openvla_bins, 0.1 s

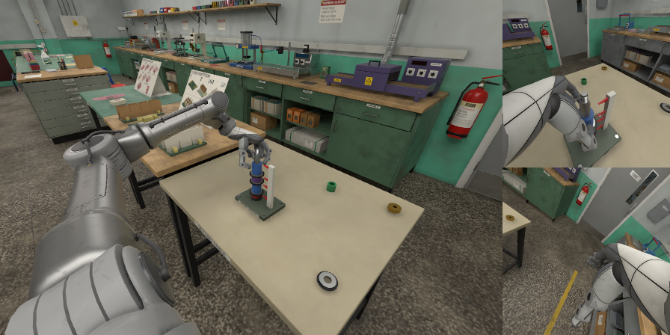R 599 160 124, 0 85 53, 75 -35 56, 104, tips 9 -10 133, 25 112 135, 7 113 135, -11 113 131. L 20 -5 758, 23 97 4, -90 23 -38, 25, tips 15 -22 122, 17 -80 123, 7 -47 80, -11 -43 71. Base. Head 49 32. Camera 1309, 0 -85 -53

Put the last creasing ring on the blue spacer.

128 128 128 128 128 128 255 128 128 128 128 128 128 128 128 128 128 128 128 127 120 126 128 128 128 63 128 128 128 128 128 128 128 128 128 128 128 128 128 128 128 128 128
